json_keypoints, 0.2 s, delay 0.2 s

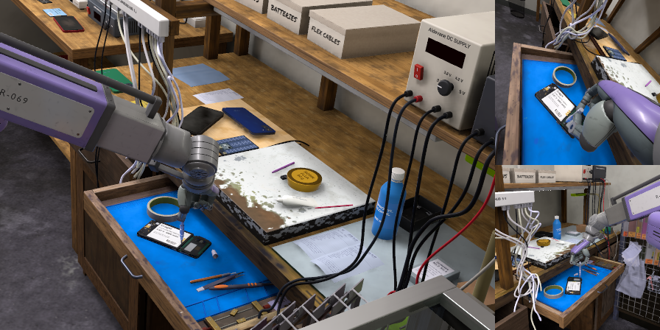R 449 338 87, -14 -12 -98, -4 99 -11, 0, tips 18 39 103, 20 56 103, 7 33 70, -8 29 64, -17 31 56. Camera 773 -900 934, -14 87 -48, 97 21 10
{"arm": {"points": [465.9, 352.1, 204.9, 449.2, 328.3, 88.1, 448.4, 348.1, 85.9], "thumb": [18.4, 39.1, 102.9], "index": [19.6, 55.5, 102.9], "middle": [6.8, 32.6, 70.1], "ring": [-7.5, 29.2, 64.0], "little": [-16.9, 31.1, 56.4]}}

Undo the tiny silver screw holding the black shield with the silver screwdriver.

{"arm": {"points": [461.0, 357.3, 202.5, 452.7, 329.4, 85.7, 445.3, 347.9, 83.5], "thumb": [20.8, 57.9, 88.3], "index": [22.5, 40.7, 92.7], "middle": [6.8, 32.6, 70.0], "ring": [-7.8, 29.4, 62.8], "little": [-16.2, 31.2, 56.9]}}
